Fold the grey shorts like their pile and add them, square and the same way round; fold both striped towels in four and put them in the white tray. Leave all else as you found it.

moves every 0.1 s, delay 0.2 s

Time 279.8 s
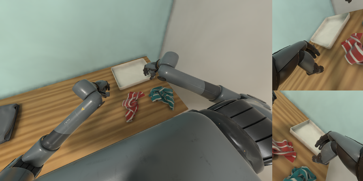C558 R522620359500600500447500585032t517522623i526571625m506571625r485571621e607584285 L454630331500600499494499400040t517481624i526425625m506425624r485425621e403605237 E478558

L532515515500502500500
L532518515
L530520514501501500500
L527521512501502500500
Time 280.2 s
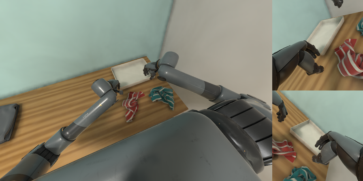C558 R522620359500600500447500585032t517522623i526571625m506571625r485571621e607584285 L467636338500600499491499400040t517481624i526425625m506425624r485425621e410607244 E478558

L524521511
L520519510
L516516508500501499500
L513514506
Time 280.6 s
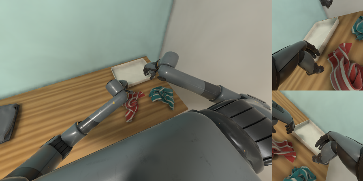C558 R522620359500600500447500585032t517522623i526571625m506571625r485571621e607584285 L481646344500600499489499401040t517481624i526425625m506425624r485425621e421609252 E478558

L509510503
L505505502501500500500e501499503
L501502501
L500501500
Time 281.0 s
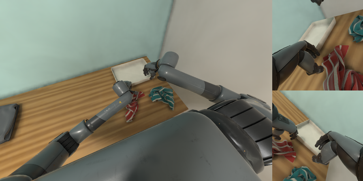C558 R522620359500600500447500585032t517522623i526571625m506571625r485571621e607584285 L486652346500600499488499401040t517481624i526425625m506425624r485425621e424609254 E478558

hold
hold
L500503500
L500508500
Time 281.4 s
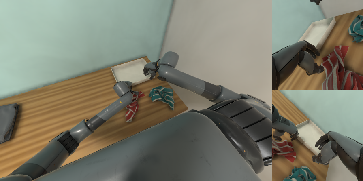C558 R522620359500600500447500585032t517522623i526571625m506571625r485571621e608584285 L486652347500600500488500401040t517481624i526425625m506425624r485425621e424609254 E478558

L500512500
L499513500
L500514500
L500514499
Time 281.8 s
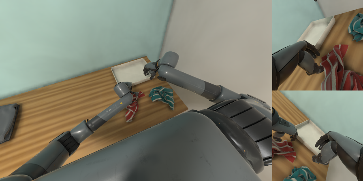C558 R522620359500600500447500585032t517522623i526571625m506571625r485571621e607584285 L486655347500600500488500401040t517481624i526425625m506425624r485425621e425609253 E478558

L500512499
L499509500
L500505500
hold
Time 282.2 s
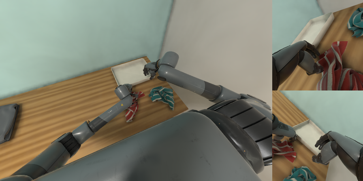C558 R522620359500600500447500585032t517522623i526571625m506571625r485571621e607584285 L486662347500600500488500401040t517481624i526425625m506425624r485425621e426610252 E478558

hold
hold
Lt500494500i500505500m500505500r500505500
hold
Lt500494500i500505500r500505500
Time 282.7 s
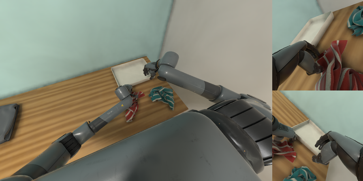C558 R522620359500600500447500585032t517522623i526571625m506571625r485571621e607584285 L486663347500600500488500401040t517481624i526425625m506425624r485425621e426610252 E478558

Lt500495500i500505500m500505500r500506500
Lt500496500i500505500m500505500r500505500
Lt500496500i500505500r500506500
Lt500496500i499505500m500505500r501506500
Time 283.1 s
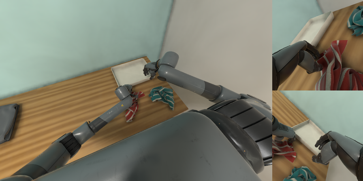C558 R522620359500600500447500585032t517522623i526571625m506571625r485571621e607584285 L486663347500600500488500401027t517474624i525431625m506431624r486432621e426610252 E478558

Lt500496500i500505500m500505500r500506500
Lt500496500i499505500r501506500
Lt500495500i499506500m500505500r501506500
Lt500495500i499506500m500505500r501506500
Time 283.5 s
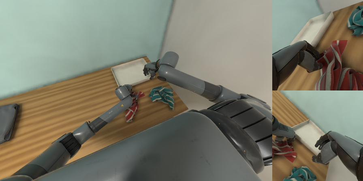C558 R522620359500600500447500585032t517522623i526571625m506571625r485571621e607584285 L486663347500600500488500401015t517469624i525438625m506438624r486440621e426610252 E478558

Lt500495500i499506500m500505500r501506500
Lt500495500i499506500m500505500r501506500
Lt500495500i499506500m500505500r501506499
Lt500495500i499507499m500505500r500505499
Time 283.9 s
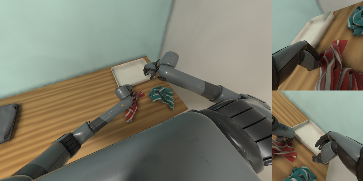C558 R522620359500600500447500585032t517522623i526571625m506571625r485571621e607584285 L486663347500600500488500401004t517464624i524444625m506443624r487446621e426610252 E478558

Lt500494500m500505500
Lt500492499m500505500r500502500
Lt500497499i500504499m500506499
Lt503480493i499513495m500506497
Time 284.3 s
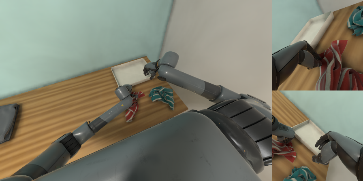C558 R522620359500600500447500585032t517522623i526571625m506571625r485571621e607584285 L486663347500600500488500401000t516463625i524448626m506447626r487452621e426610252 E478558

Lt505465484i498521491m500510494
Lt508454475i498527486m500513492
Lt508455475
hold
Lm500512493
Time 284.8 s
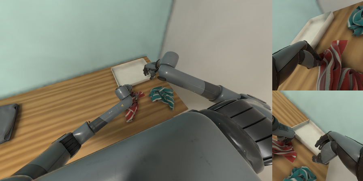C558 R522620359500600500447500585032t517522623i526571625m506571625r485571621e607584285 L486663347500600500488500401000t514461624i524449625m506449625r487453621e426610252 E478558

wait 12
L499496500
L498491500
L495486500500499500500
L493481499
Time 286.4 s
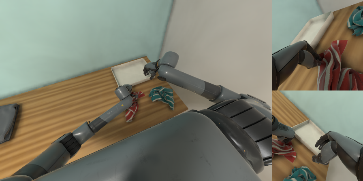C558 R522620359500600500447500585032t517522623i526571625m506571625r485571621e607584285 L486661347500600500488500401000t514460624i524449625m506449625r487453621e425610252 E478558

L491479498500498500500
L489480498500498500500
L487482498500498500500
L485484498500497500500
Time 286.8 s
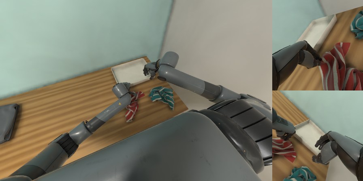C558 R522620359500600500447500585032t517522623i526571625m506571625r485571621e607584285 L482653346500600500490500400000t514460624i524449625m506449625r487453621e422609251 E478558

L485486497499496500500e489497498
L483486497499496500500
L481486496500497500500
L479487495500497500500
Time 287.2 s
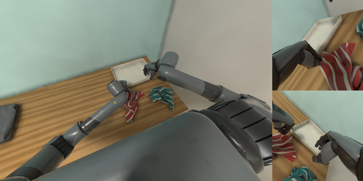C558 R522620359500600500447500585032t517522623i526571625m506571625r485571621e607584285 L477647345501600500494500400000t514460624i524449625m506449625r487453621e419609250 E478558

L478489495500497500500
L477491495500497501500
L476492495500497501500
L478494495499497500500
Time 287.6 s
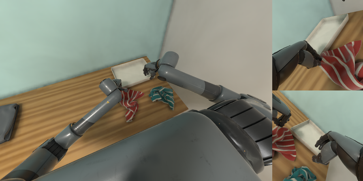C558 R522620359500600500447500585032t517522623i526571625m506571625r485571621e607584285 L468641343501600500499500400000t514460624i524449625m506449625r487453621e414608247 E478558

L483496496
L489497497500499500500
L494499499
hold
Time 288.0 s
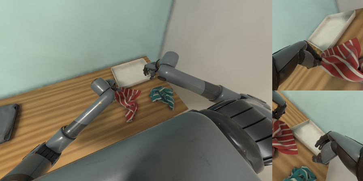C558 R522620359500600500447500585032t517522623i526571625m506571625r485571621e608584285 L458638341500600500503500400000t514460624i524449625m506449625r487453621e409607243 E478558

hold
hold
hold
R498503499500503500500t500497500i500503500m500503500r500503500
R495508499500506500500t500493500i501507500m500507500r499507500
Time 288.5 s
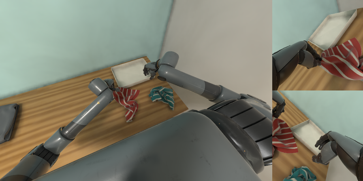C558 R522620359500600500447500585032t517522623i526571625m506571625r485571621e607584285 L457638341500600500503500400000t514460624i524449625m506449625r487453621e408607242 E478558

R491514499500510500500
R489519499500514500500
R487522499500516500500
R486525498501516500500
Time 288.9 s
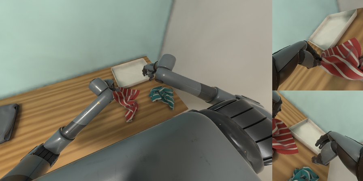C558 R520624359500600500458500591044t517517623i526577625m506577625r485578621e603590285 L457638341500600500503500400000t514460624i524449625m506449625r487453621e408607242 E478558

R486527498501516500500
R487528498500517500500
R487529499500517500500
R487530499500516500500
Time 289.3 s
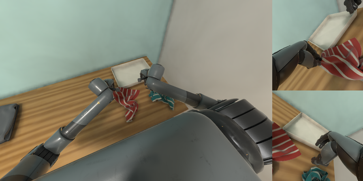C558 R514636359500600500482500598046t516516623i526578625m506578625r485578621e593601284 L457638341500600500503500400000t514460624i524449625m506449625r487453621e408607242 E478558

R487531498500516500500
R487531498501516500500
R489529498501514499500e478511499
R491525499500511499500
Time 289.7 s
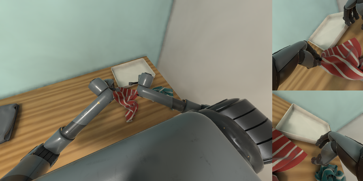C558 R509648358499600500505500600046t516516623i526578625m506578625r485578621e584608283 L457638341500600500503500400000t514460624i524449625m506449625r487453621e408607242 E478558

R495518500500508500500
R497511500500505501500
R498505499
R499501499500500500500
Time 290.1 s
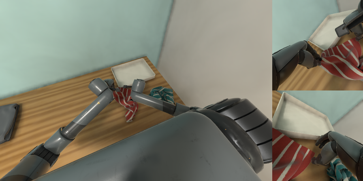C558 R505659358500600501523499597046t516516623i526578625m506578625r485578621e575612282 L457638341500600500503500400000t514460624i524449625m506449625r487453621e409607242 E478558

hold
hold
R500504500
R500508500
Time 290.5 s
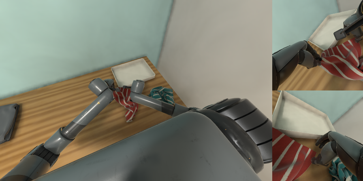C558 R505660358500600501524499597046t516516623i526578625m506578625r485578621e574613282 L457638341500600500503500400000t514460624i524449625m506449625r487453621e408607242 E478558

R500510500
R500510500
R500508500
R500506500
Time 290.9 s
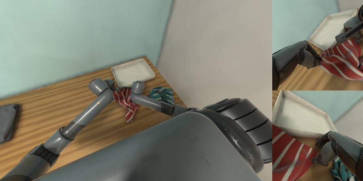C558 R505664358500600501524499597046t516516623i526578625m506578625r485578621e574613282 L457638341500600500503500400000t514460624i524449625m506449625r487453621e408607242 E478558

hold
R500501500
hold
hold
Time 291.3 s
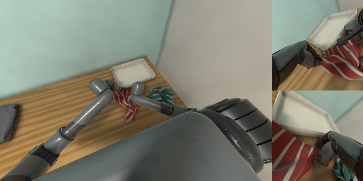C558 R505666358500600501524499597046t516516623i526578625m506578625r485578621e574613282 L457638341500600500503500400000t514460624i524449625m506449625r487453621e408607242 E478558

Rt500504500i500497500m500497500r500497500
Rt500506500i500495500m500495500r500495500
Rm500495500
Rt500504500i500495500m500495500r500495500
Rt500504500i500495500m500495500r500495500
Ri500495500m500495500r500495500
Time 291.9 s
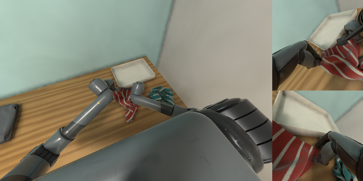C558 R505666358500600501524499597035t517521623i526573625m506573625r485573621e573613282 L457638341500600500503500400000t514460624i524449625m506449625r487453621e408607242 E478558

Rt500504500i500495500m500495500r500495500
Rt500504500i500495500m500495500r500495500
Rt500504500i500495500m500495500r500495500
Rt500504500i500495500m500495500r500495500
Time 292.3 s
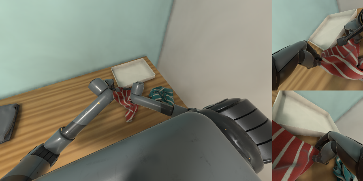C558 R505666358500600501524499597027t517524623i525568625m506567625r486568621e573613282 L457638341500600500503500400000t514460624i524449625m506449625r487453621e408607242 E478558

Rt500504500i499495500m500495500r500495500
Rt500504500i499495500m500495500r500495500
Rt500505500i499494500m500495500r500495500
Rt500505500i499494500m500495500r500495500
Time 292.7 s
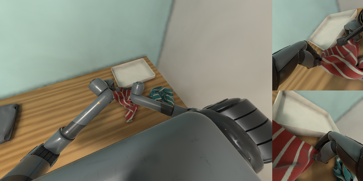C558 R505666358500600501524499597017t517528624i525562625m506561625r486562621e573613282 L457638341500600500503500400000t514460624i524449625m506449625r487453621e408607242 E478558

Rt500505500i499494500m500495500r500495500
Rt500505500i499494500m500495500r500495500
Rt500505500i499494500m500495500r500495500
Rt500506500i499493499m500494500r500495500
